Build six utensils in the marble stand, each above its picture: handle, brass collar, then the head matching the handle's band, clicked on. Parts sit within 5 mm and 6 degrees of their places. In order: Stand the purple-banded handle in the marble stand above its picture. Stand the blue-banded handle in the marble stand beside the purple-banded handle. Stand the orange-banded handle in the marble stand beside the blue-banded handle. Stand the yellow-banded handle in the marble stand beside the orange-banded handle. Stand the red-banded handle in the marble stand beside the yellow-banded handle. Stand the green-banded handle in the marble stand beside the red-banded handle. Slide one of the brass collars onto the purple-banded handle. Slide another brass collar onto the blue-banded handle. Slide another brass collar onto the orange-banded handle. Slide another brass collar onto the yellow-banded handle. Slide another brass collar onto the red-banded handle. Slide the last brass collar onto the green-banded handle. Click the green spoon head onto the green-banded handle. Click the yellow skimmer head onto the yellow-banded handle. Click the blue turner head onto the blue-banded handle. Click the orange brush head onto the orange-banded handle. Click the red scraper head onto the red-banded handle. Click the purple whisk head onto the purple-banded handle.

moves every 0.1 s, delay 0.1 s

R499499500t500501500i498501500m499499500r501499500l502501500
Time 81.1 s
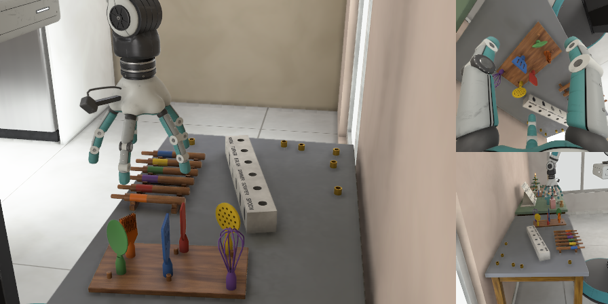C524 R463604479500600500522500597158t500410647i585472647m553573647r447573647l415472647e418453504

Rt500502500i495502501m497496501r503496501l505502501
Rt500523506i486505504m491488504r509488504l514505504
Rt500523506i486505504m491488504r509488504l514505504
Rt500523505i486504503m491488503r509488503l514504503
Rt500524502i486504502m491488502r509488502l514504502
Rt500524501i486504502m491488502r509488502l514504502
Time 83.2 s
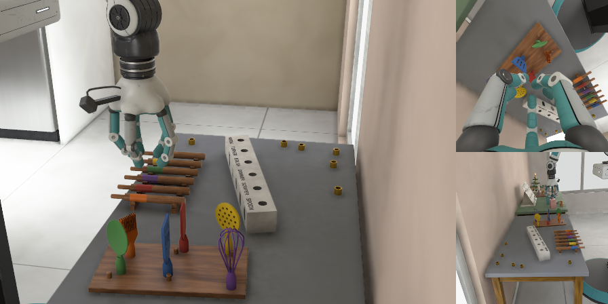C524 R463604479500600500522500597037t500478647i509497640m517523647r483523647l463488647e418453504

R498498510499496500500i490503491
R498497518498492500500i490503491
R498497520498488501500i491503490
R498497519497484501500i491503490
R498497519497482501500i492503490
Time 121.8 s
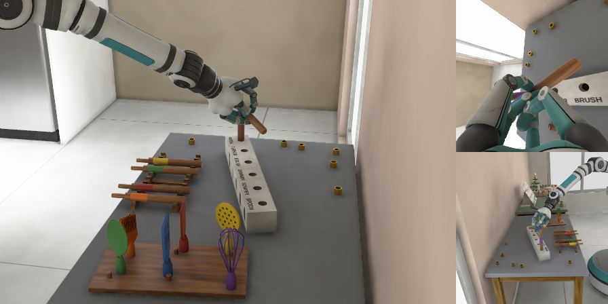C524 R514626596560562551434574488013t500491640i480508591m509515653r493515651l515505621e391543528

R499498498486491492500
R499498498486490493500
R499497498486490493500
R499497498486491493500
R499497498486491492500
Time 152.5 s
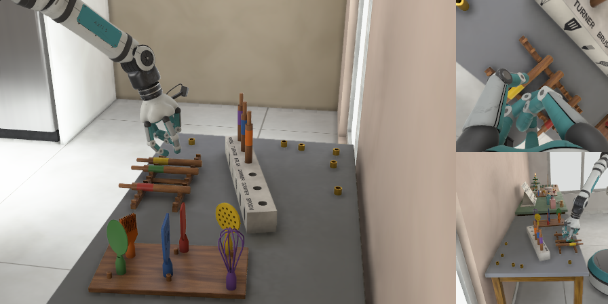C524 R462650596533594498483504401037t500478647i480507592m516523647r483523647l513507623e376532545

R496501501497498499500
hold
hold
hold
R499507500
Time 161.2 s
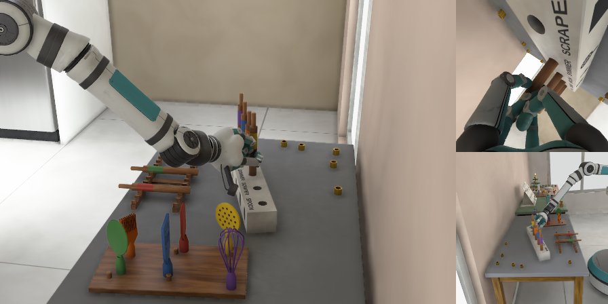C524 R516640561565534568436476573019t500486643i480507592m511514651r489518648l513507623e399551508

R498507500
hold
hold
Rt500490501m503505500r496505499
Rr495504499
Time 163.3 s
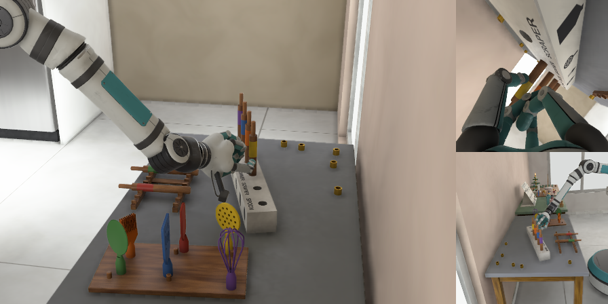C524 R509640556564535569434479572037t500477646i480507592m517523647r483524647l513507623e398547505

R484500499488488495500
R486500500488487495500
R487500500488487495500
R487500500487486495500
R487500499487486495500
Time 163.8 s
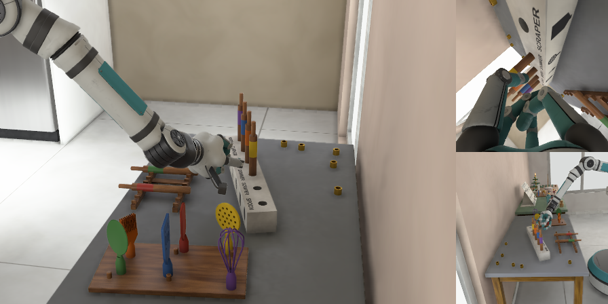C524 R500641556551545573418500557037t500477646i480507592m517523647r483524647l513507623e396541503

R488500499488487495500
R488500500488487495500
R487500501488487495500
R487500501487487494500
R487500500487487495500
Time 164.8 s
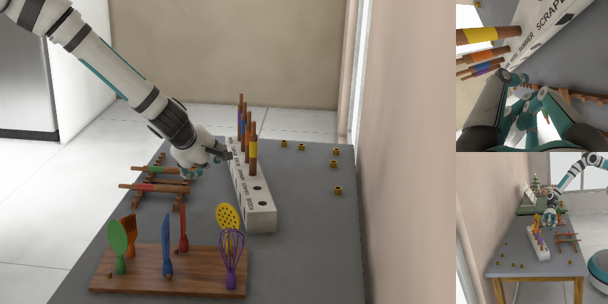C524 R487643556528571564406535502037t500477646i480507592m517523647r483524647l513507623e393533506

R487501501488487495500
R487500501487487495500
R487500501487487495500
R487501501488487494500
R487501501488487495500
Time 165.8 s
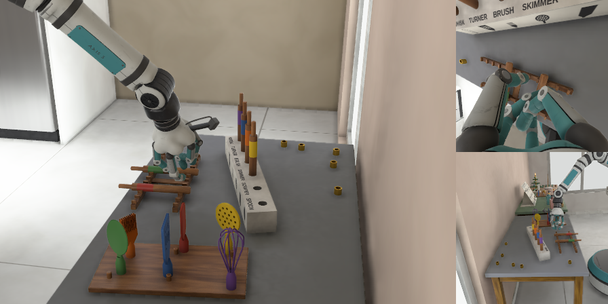C524 R473647557519591537429538441037t500477646i480507592m517523647r483524647l513507623e386524514

R487501501487487494500
R486501502487487495500
R487501501488487495500
R487502501488487495500
R486502501487487495500
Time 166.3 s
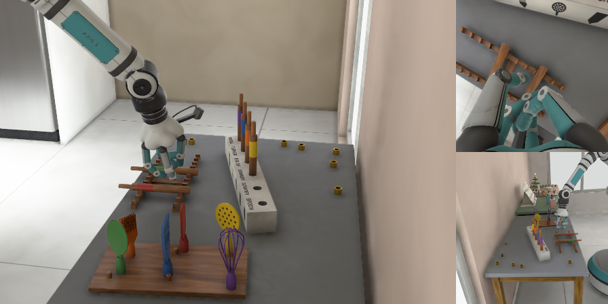C524 R466648557522596519451528417037t500477646i480507592m517523647r483524647l513507623e381520519

R486501501487488495500
R486502501488488494500
R487502501488487494500
R488502501488488495500
R488503501489489496500
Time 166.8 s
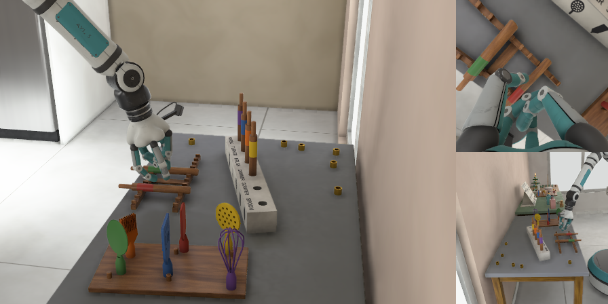C524 R460650558530595503476510404037t500477646i480507592m517523647r483524647l513507623e377517525

R490503500492492497500
R493501500495494498500
R496500500497497499500
hold
hold
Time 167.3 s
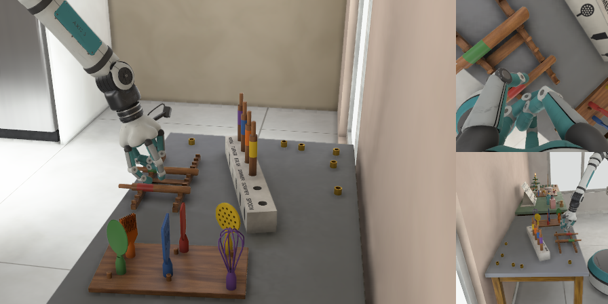C524 R456651558534594496487500401037t500477646i480507592m517523647r483524647l513507623e375516528

R499499499
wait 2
R499507499
R499515500
R499517500
R499514500
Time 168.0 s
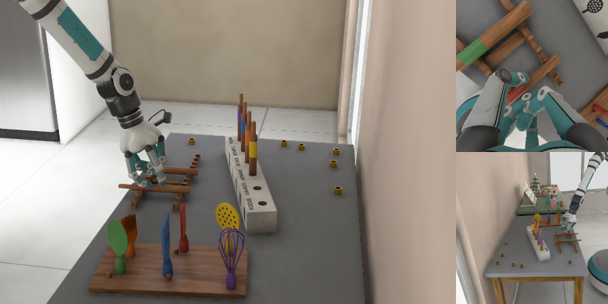C524 R456656558534594496487500401037t500477646i480507592m517523647r483524647l513507623e376518529

R499511499
R499510499
hold
R499501500
R499499500
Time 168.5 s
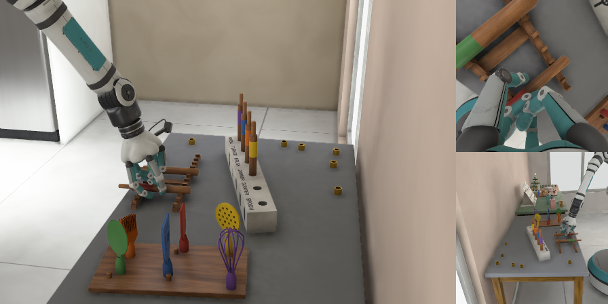C524 R456661558534594496487500401037t500477646i480507592m517523647r483524647l513507623e379522531

hold
Rt500506501m497495501r503495501
hold
Rt500505500m496495500r503495500
Rm496495500r504495500
Rm496495500r504495500
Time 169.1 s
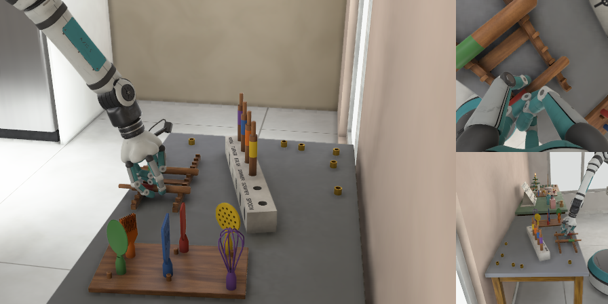C524 R456661558534594496487500401026t500483647i480507592m513518648r486519648l513507623e379522531

Rm496495500r504495500
Rm497495500r503495500
Rt500503499m497494500r503495500
Rt500504498r503495500
Rt500507496m498494499r503494499
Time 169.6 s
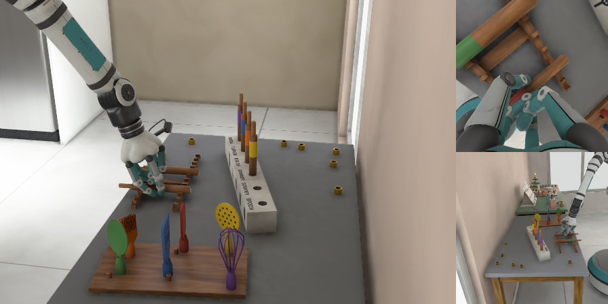C524 R456661558534594496487500401018t500483647i480507592m510515650r490514649l513507623e379522531

Rt500509494m497491497r504492497
Rt500510494r504493497
hold
hold
R499489499
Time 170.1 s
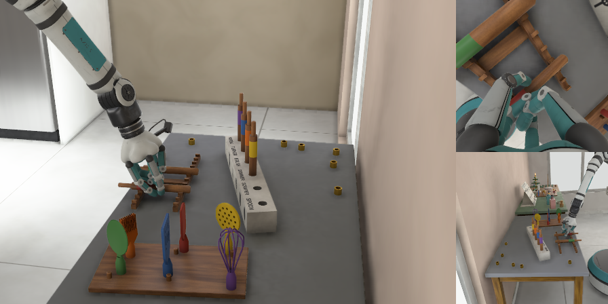C524 R456661558534594496487500401016t500484645i480507592m509514650r491512650l513507623e379522531

R499479499499499500500
R501474499496495500500
R503474499491491501500
R506478499488488502500
R507483498487487503500
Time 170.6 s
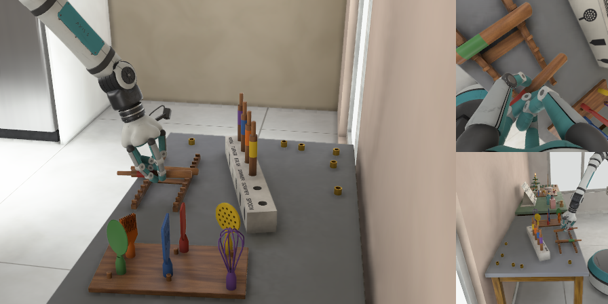C524 R458650558534594490497491400016t500485645i480507592m510514651r492513650l513507623e375517530

R508486498487487502500t500502498
R508488498487487502500t500499499
R508489498487486502500t500498499
R510489497487486502500t500501498
R511489497487487502500t500506497
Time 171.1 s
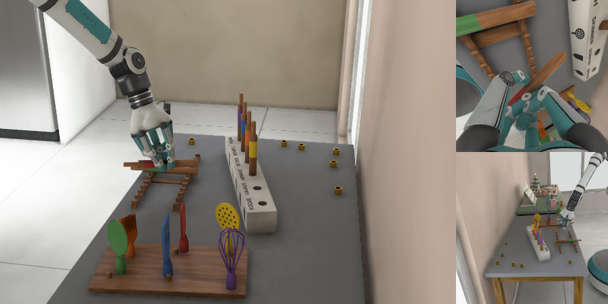C524 R463644557534591476523467409015t500480646i480507592m509511649r493510649l513507623e375519532

R511490497487487502500t500512494
R511492497487487502500
R511492496487487502500
R511492496487487502500t500512493
R511493497487487502500t500515492
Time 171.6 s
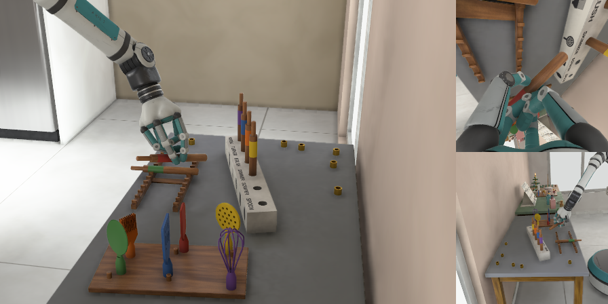C524 R470639555538585463546448428014t500483645i480507592m509512650r493511650l513508623e377523535

R512493497487486502500
R512493497488486502500
R512494496488487502500t500511494
R512494496487487501500t500508495
R512495496487487502500
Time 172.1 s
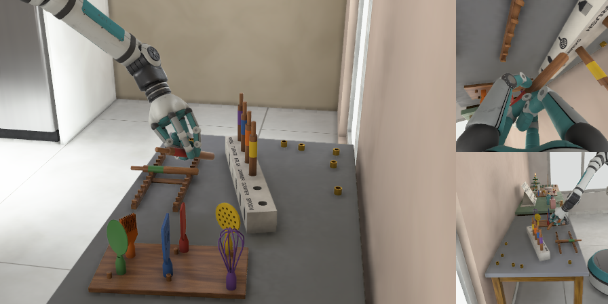C524 R477636553546576454563436457015t500486644i480507592m509515651r492514650l513507623e378527537

R512495496487487502500
R512495495487487502500
R512495496487486502500
R513495496487486502500
R513496496487487501500
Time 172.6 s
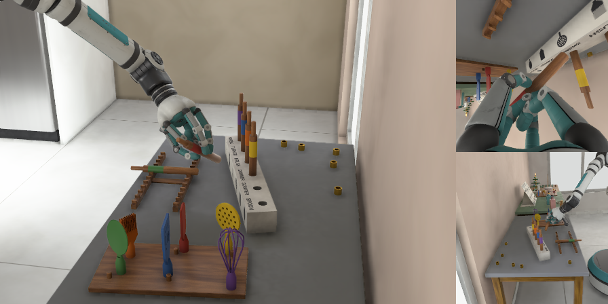C524 R485633551556566449573432492015t500486643i480507592m509514651r492514650l513507623e380532538

R512496495488487501500
R512496496488487502500
R512496496487486502500
R513497496487486502500
R513497495487487502500
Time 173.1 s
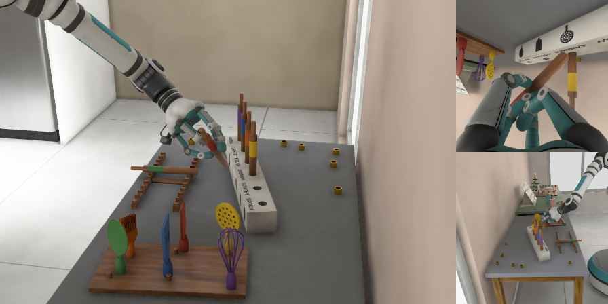C524 R493632549567555450573437528015t500486643i480507592m509514651r492514650l513507623e382534538

R512497495487487502500
R512497495487486502500
R513496495488486502500
R513497495488487502500
R512497495487487502500
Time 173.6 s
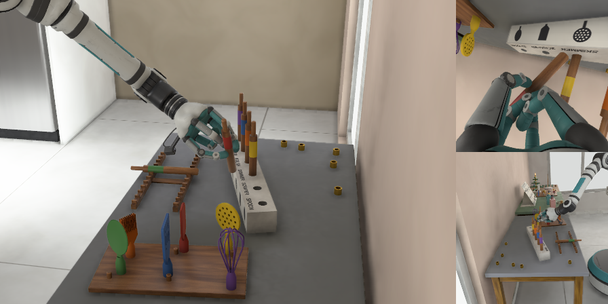C524 R501630547577547456564451559015t500486643i480507592m509514651r492514650l513507623e384536536

R512498495487486502500
R513498495487486502500
R513498496488487502500
R513498495488487501500
R512498495488487501500
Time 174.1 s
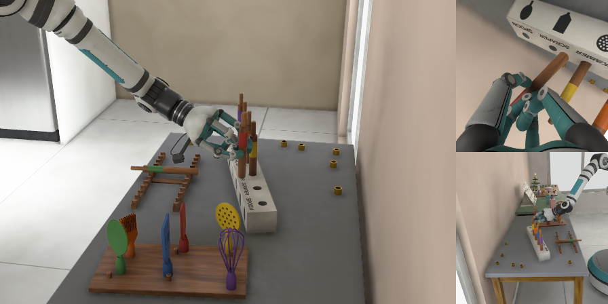C524 R509630545585540466547471584015t500486643i480507592m509514651r492514650l513507623e386538533

R511499495488487502500
R510499495490489502500
R509499496492491501500
R507499497494494501500
R504500498496496501500
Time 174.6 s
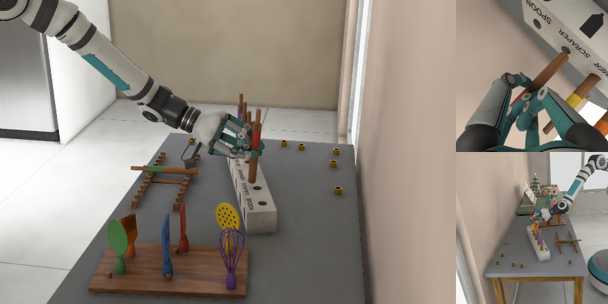C524 R516630544590537477529490595015t500486643i480507592m509514651r492514650l513507623e389539528

R501499499498498500500
hold
hold
hold
R500503500502499496500
R501507500503499492500
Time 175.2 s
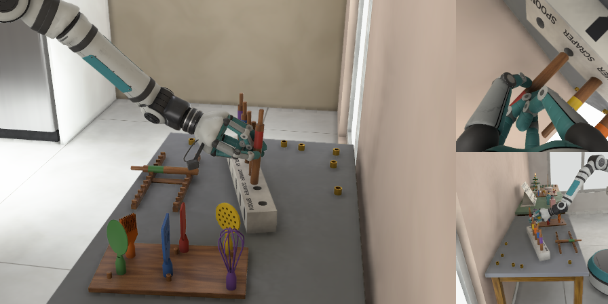C524 R517630544591536478526492596015t500486643i480507592m509514651r492514650l513507623e390539528

R500510499503500494500
R499510499
R499514499500500499500
R499519499
R499521499
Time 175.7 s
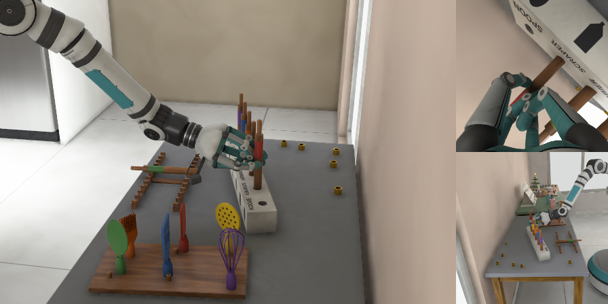C524 R518638544593530480525488596015t500486643i480507592m509514651r492514650l513507623e392546528

R499517499
R498509499
hold
R499499500
hold
Rt500492499m504506501r496505501
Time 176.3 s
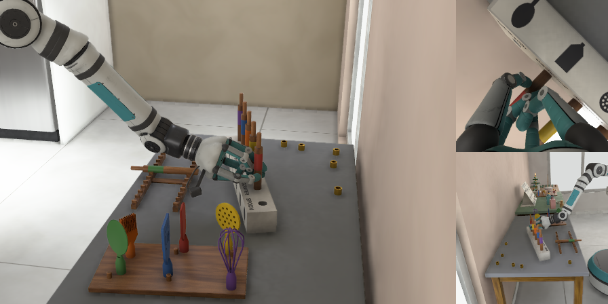C524 R518644544593530480525488596015t500486643i480507592m509514650r492514650l513507623e393552529

Rt500490502m504505501r495504501
Rt500490501m505504500r494503500
Rt500494500m505504500r495504500
Rt500502498m504505500r496505500
Rt500507497m504505500r497505500
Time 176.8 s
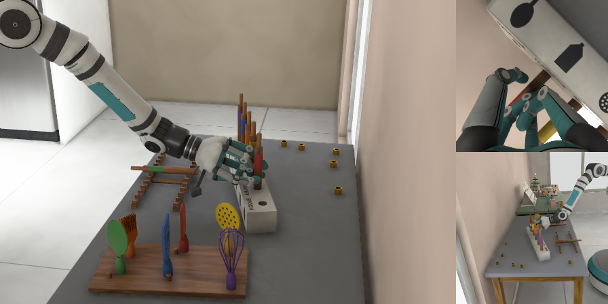C524 R518645544593530480525488596030t500476644i480507592m514519651r487517651l513507623e393552529

Rt500502503m503505500r497505500
Rt500499504m504505499r497505499
Rm502503499r496505500
Rm501501498r498503498
Rm499499498r500500499
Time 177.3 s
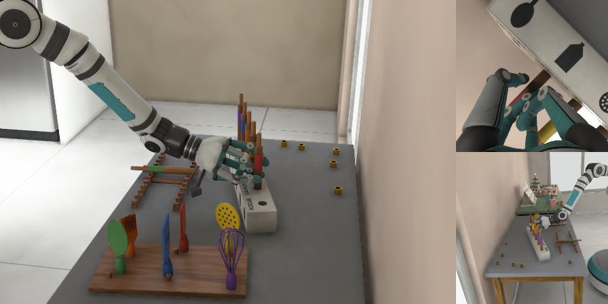C524 R518644544593530480525488596040t500478646i480507592m519526650r482525650l513507623e393552529

Rm498498498r501498498
Rm498498498r502497497
R497497500
R488492502r501499499
R479487504501501500500
R475489508503503499500
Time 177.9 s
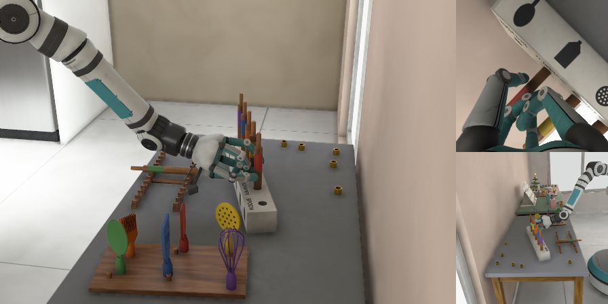C524 R514643544593530480525487596037t500478646i480507592m516523647r483523646l513507623e392550529

R476493511506506499500
R481498511509509499500
R486499510512512498500
R488500509513513498500
R489500508513513498500
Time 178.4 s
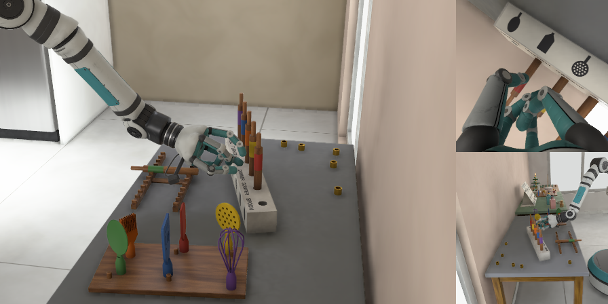C524 R504641550590532470539472588037t500478646i480507592m516523647r483523647l513507623e388544535

R489500508514513498500
R489501508514513498500
R489500508513513498500
R489500508513513498500
R489500508513513498500
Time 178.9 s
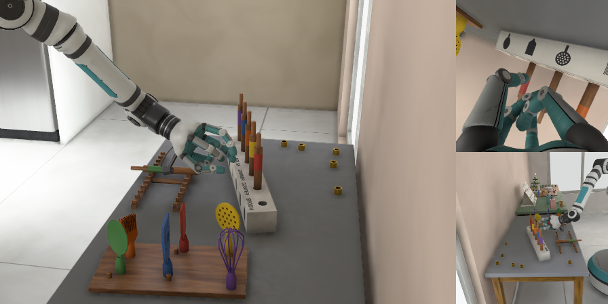C524 R498642554582539458557450565037t500478646i480507592m516523647r483523647l513507623e385546541

R489500507513513498500
R490500508513512498500
R490500508513512498500
R489500507514513498500
R489499508514513498500
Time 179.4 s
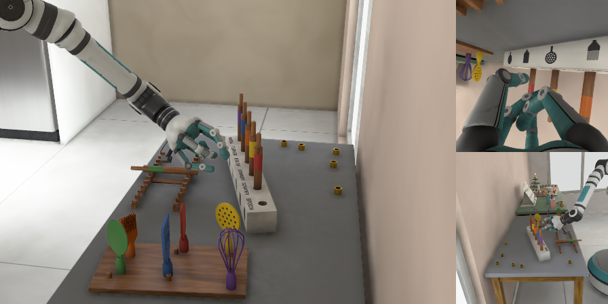C524 R492643558572548450567435535037t500478646i480507592m516523647r483523647l513507623e383547544

R489499508513513498500
R489500508513513498500
R489500507513513498500
R490500507513512498500
R490500507514512498500
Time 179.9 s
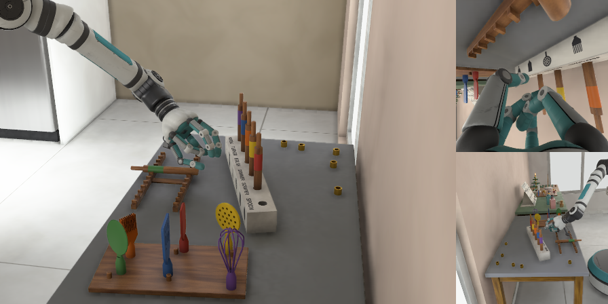C524 R486644563561559447569428500037t500478646i480507592m516523647r483523647l513507623e382547546

R489500507514513498500
R489500508513513499500
R489500508513512499500
R489500507513513498500
R489500507513513498500
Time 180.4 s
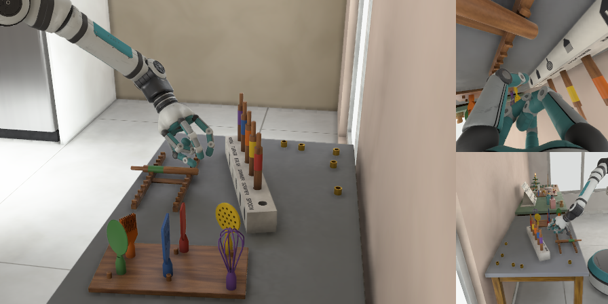C524 R481645568551570450563430465037t500478646i480507592m516523647r483523647l513507623e381545547

R490500507514512498500
R489500507514512498500
R489501506513513498500
R489501507513513498500
R489500507513513498500
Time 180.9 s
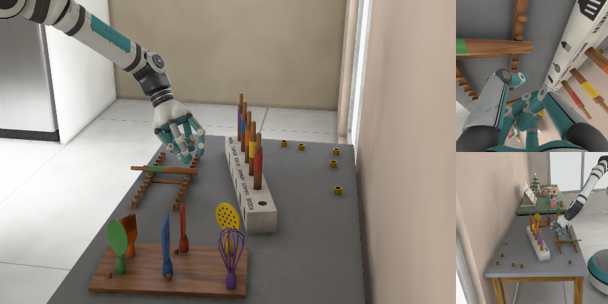C524 R475647572542580458548441435037t500478646i480507592m516523647r483523647l513507623e380541546

R489500507514513498500
R489501507514512499500
R489501506513512499500
R489501506513513498500
R490500507514513498500
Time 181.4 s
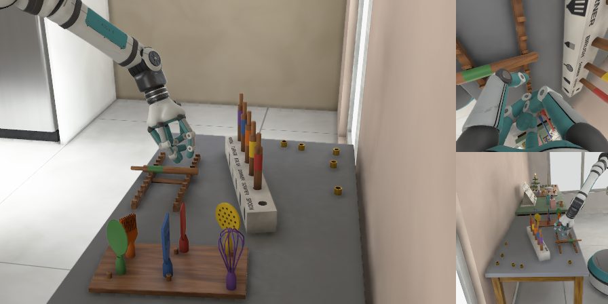C524 R469648577536589470527460413037t500478646i480507592m516523647r483523647l513507623e378536544

R489501507514513498500
R489501506513512498500
R489501506513512498500
R489501506513513498500
R489502506513512498500
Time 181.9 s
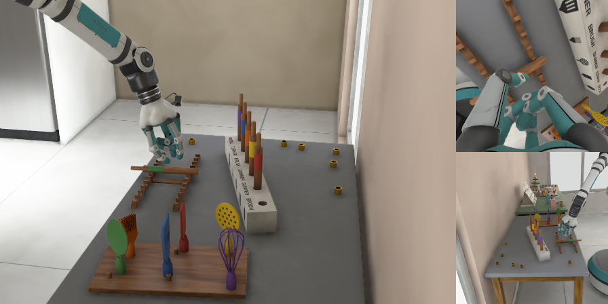C524 R464649581534593485503483401037t500478646i480507592m516523647r483523647l513507623e376530542

R491502506512510499500
R493501504509508499500
R494501503505505499500
R496500502502502500500
R498500500501501500500
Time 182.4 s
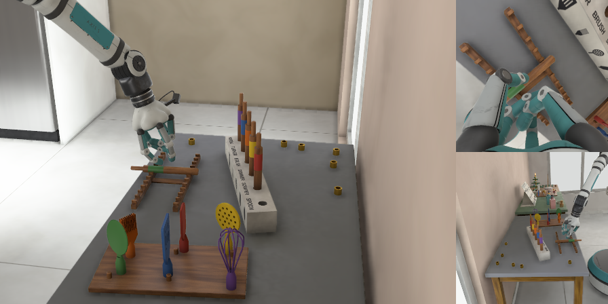C524 R460651584534594495488500401037t500478646i480507592m516523647r483523647l513507623e375526541

hold
hold
R499506499
R499514500
R499516500
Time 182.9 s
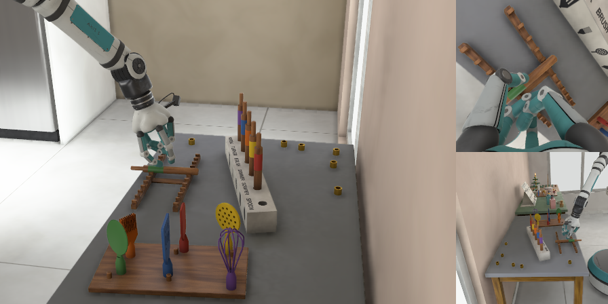C524 R460653584534594496487500401037t500478646i480507592m516523647r483523647l513507623e375527541

R499514500
R499512500
R498510499
R499505499
hold
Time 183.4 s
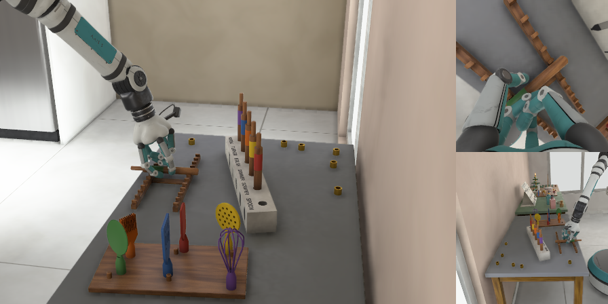C524 R460661584534594496487500401037t500478646i480507592m516523647r483523647l513507623e377532543

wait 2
Rt500506501m497495501r504495501
hold
Rt500505500m497495501r504495501
Rm496495500r503495500
Rm496495500r503495500
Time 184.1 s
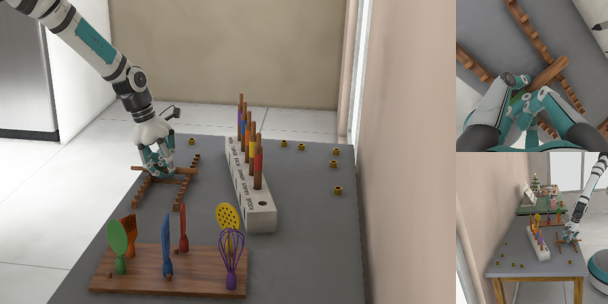C524 R460661584534594496487500401026t500483647i480507592m514519648r487519648l513507623e378532543

Rm496495500r503495500
Rt500501499m497495500r504495500
Rt500503498m497495500r504495500
Rt500505497m497494500r504495500
Rt500507495m498494499r504494498
